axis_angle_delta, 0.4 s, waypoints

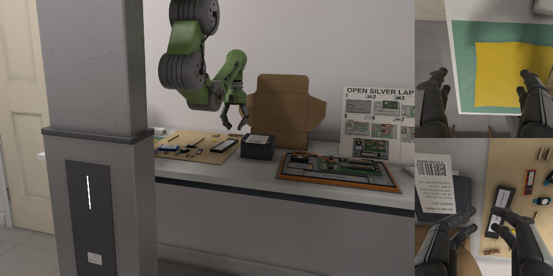R 448 -224 909, 0 -1 -100, -11 99 -1, 25, tips 19 -21 147, 18 20 146, -18 21 147, -18 -21 146. L 406 386 936, 0 0 -100, 5 -100 0, 126, tips 18 74 147, 18 -74 147, -18 -74 147, -18 74 147. Base. Camera -844 -563 1220, 91 32 -26, 33 -94 1

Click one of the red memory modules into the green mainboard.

right position: -6.7 12.4 -5.3; rotation: 0.34 0.20 0.92 1.9; gripper: 2.5; thumb: -0.1 0.0 0.0; index: 0.0 0.0 0.0; middle: 0.0 0.1 0.0; ring: 0.0 0.0 0.0
left position: 0.0 0.0 0.0; rotation: -0.99 -0.17 0.03 0.1
base: 0.0 0.0 0.0
